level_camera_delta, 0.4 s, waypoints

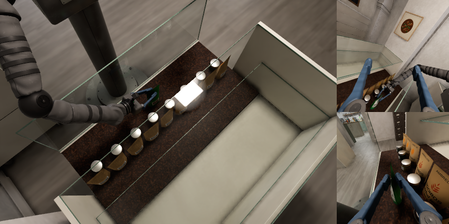R -60 1067 492, 66 42 63, 69 0 -73, 16. L 100 584 675, -19 7 -98, -92 -36 15, 124. Camera 1204, 2 94 34, 100 -2 0

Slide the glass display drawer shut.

R500500500500500500524 L500500500
